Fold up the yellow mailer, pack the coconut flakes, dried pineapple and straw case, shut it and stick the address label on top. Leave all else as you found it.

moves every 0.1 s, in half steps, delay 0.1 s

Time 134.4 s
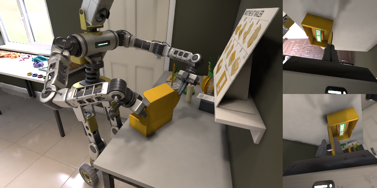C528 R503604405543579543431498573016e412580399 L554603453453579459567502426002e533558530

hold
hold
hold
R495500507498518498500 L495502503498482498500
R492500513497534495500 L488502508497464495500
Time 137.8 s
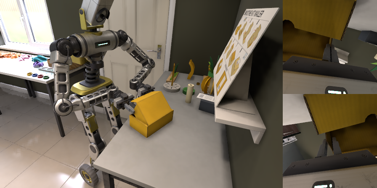C528 R494617431565514426575495565018e400611429 L529617462571513431569505572002e517596566

R448494508499472504500e415474465
R458500462499448504505e370428419
R462500437499434504500e356384401
R464498437499430506515e373360410
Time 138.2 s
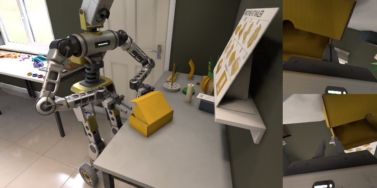C528 R485616429582516445557497582029e385604421 L529617462571513431569505572002e517596566

R478492460497436518500e421364424
R496486487497446532500
R508478499494454536517
R511478508494462534500
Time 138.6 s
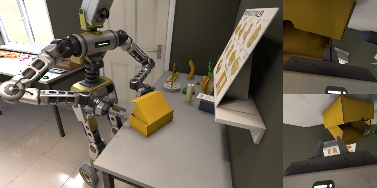C528 R481614422594530483516504599058e367577404 L529617462571513431569505572002e516595566

R511478510495470530500
R512480512497474530500
R512480512497476530500
R514480514495476528518
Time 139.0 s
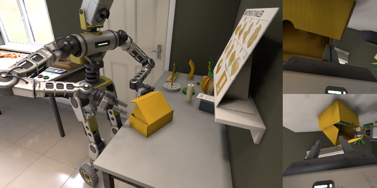C528 R484609424587550502493508599061e371563397 L529617462571513431569505572002e516596566

R514480514495474530500
R515480517495470532500
R515478519494468534500
R515478519494470534500
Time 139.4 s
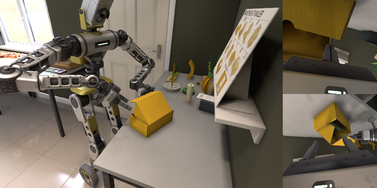C528 R487604427569570517468508594079e383556391 L529617462571513431569505572002e516596566

R528478527492468537500
R550480541485466540493
R566482552481466539500e664478503
R570486552481468539493
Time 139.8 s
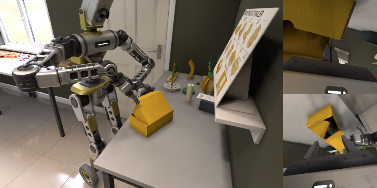C528 R497600435542588523445504583072e409553390 L529617462571513431569505572002e516596566

R565496549482472535500
R555508546485476528494
R540528537489486516500
R526548527 L502502500502500502516
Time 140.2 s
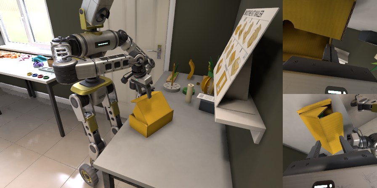C528 R508601445519596518431500572061e436550398 L529617462571513431569505572002e516595566

R511544516
hold
hold
L500498500
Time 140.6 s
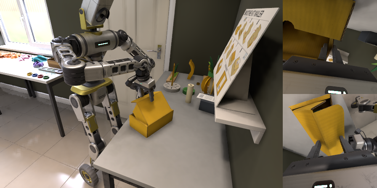C528 R510607446519597518431500572061e438553400 L529617462571514431569505572018e517595566

L483496519
L462492544500504500491
L472496546509520506500
L503502529520542512487
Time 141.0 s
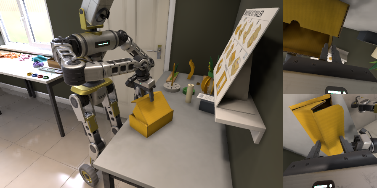C528 R510607447519597518431500572061e438553400 L524616469567517427573504568008e517593573

R502502500 L528508513526552514500
R500502500 L536512502524550516500e541404545
R500502500 L538514478516534511500
L541518450
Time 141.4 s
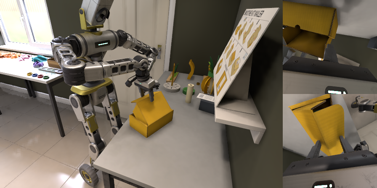C528 R510607447519597518431500572061e438553400 L530618470540534415590503543000e523578583

L531524450502504502500
L519526471
L508524491
L502520498
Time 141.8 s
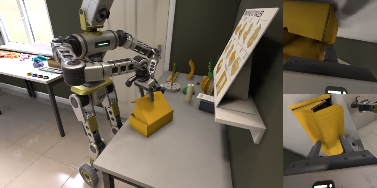C528 R510607446519597518431500572061e438553400 L536623462536536414592504540000e526578576

L500514500
hold
hold
R505512495495498495500 L498512500
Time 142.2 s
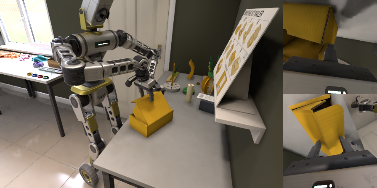C528 R510607447519597518431501572061e438553400 L536624462536535413592504540000e525580576

R510522489489498490497
R512524488484500485500
R513522486481502483492e496496497
R510520488477500478500 L500512500
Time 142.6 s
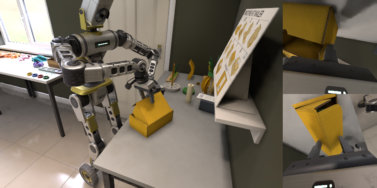C528 R511610445527596509431513571052e437554400 L535624462536535413592504540000e525580576

R510522489476500476500
R505526497479500478500
R500528502484500485504
R495530505491500492500
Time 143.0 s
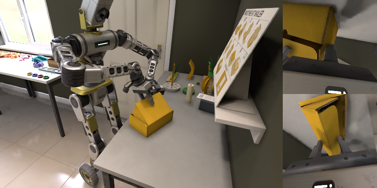C528 R512615444543590493435536567055e436555399 L535624462536535413592504540000e525580576

R492532509496500497494
R488530510
R486526514504500503509
R478524523512500512500
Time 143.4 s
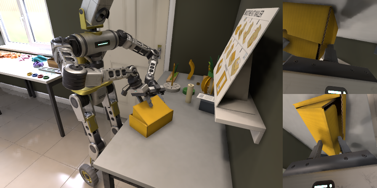C528 R511619446545589491436539566054e436558400 L535624462536535413592504540000e525580576

R473524526521500520496
R475526526524500524500
R480528523524500524500 L501514504
R489524514515500517500
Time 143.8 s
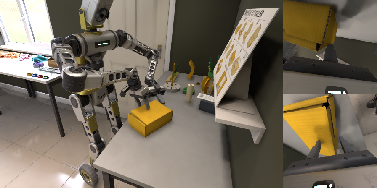C528 R505625451530595506432518571060e436561400 L535624461536534413592504539000e525580576

R497518506
hold
hold
hold
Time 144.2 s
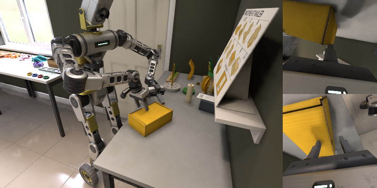C528 R505627452528596508431514571060e436562401 L536624461536534413592504539000e525580576

R500474500502500500492e499480494 L501484504
R499446494502500500481 L507460507507498497510
R495440467502500502500 L534460518522492477507e528446492
R484458437503502507486 L563486533541484458500
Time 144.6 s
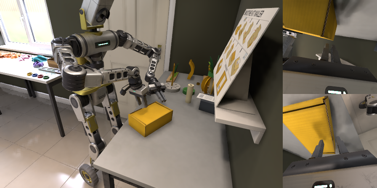C528 R504620451528596509431514571041e436558399 L537619463538537415591500541008e527577577

R477474407505504509500 L590508541556480444506
R473484392505504509486 L599520549563476438512
R472488388505504509500 L604520556564474434500e515488456
R472488388505504509487 L604518556564476434505e513496449
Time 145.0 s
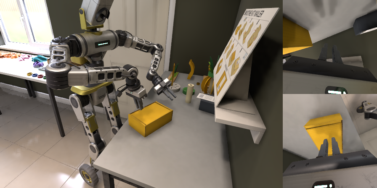C528 R499614428521597512432506574013e421553392 L559621474571544445569440541016e532568569

R472488388504502511500 L605514554564476434500e507506446
R475488394504502511500 L603512554566474434506e502516441
R485492435 L599510553566474434500e496522439
R494498477 L589508549559476439500e492528440
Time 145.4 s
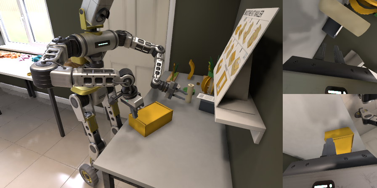C528 R494612408516598514434500575000e415551390 L578623484593526473531406516027e533569560

L554504531537486462500
L518502511
L502502500502500498500
L498502498500500500500
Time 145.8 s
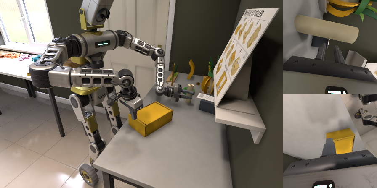C528 R494612408515598514433500575000e414551390 L588624489599508486507400495027e532573552

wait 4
R500502500 L500502500
hold
hold
hold
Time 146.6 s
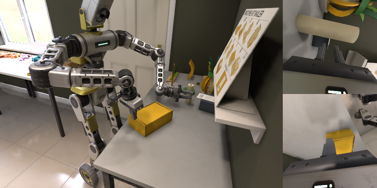C528 R494612408515598514433500575000e414551390 L588624489599508486507400495027e532573552

L531502495500500500496
L561506490
R500500500 L554504491
L529504497
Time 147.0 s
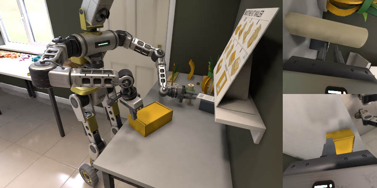C528 R494612408515598514433500575000e414551390 L596625488599508486507400495023e532574549

L510502500
L504500501
L502500498
L502500500500500500477
